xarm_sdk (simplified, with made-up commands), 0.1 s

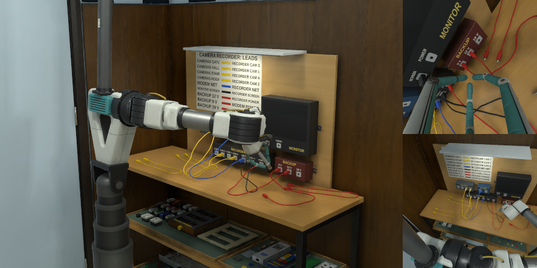R 600 -304 93, 70 8 -71, -70 -8 -71, 14, tips 0 -14 199, 12 7 200, -12 7 200. Base. Camera -1025 -1635 717, 66 71 -23, 73 -68 -1
arm.set_servo_cartesian([599.8, -304.5, 93.2, -135.0, -0.2, -83.6])
arm.set_gripper_position(70)
arm.move_thumb(0.0, -13.6, 199.5)
arm.move_index(11.7, 6.7, 200.0)
arm.move_middle(-12.0, 6.7, 199.8)
base.move(0.0, 0.0, 0.0)

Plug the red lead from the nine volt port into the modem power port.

arm.set_servo_cartesian([552.5, -307.0, 102.0, -135.0, -0.1, -72.1])
arm.move_thumb(0.0, -13.8, 199.0)
arm.move_index(11.7, 7.0, 199.9)
arm.move_middle(-12.0, 6.9, 199.7)
base.move(0.1, 0.1, 0.0)
